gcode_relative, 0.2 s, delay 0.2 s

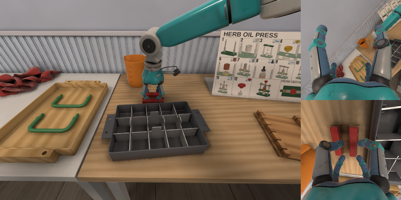R 560 -186 59, 11 -5 -99, -41 91 -9, 47, tips 0 -30 123, 30 0 123, 0 30 123, -31 0 124. L 419 135 588, 69 -67 -29, -65 -74 16, 126, tips 0 73 123, 73 0 123, 0 -73 123, -73 0 123. Base. Head -20 38. Camera 158 -29 364, 74 -27 -62, -34 -94 0

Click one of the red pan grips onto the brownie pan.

T1 G91 G1 X-0.8 Y-0.1 Z-3.9 A0.0 B0.0 C0.0 S47.3
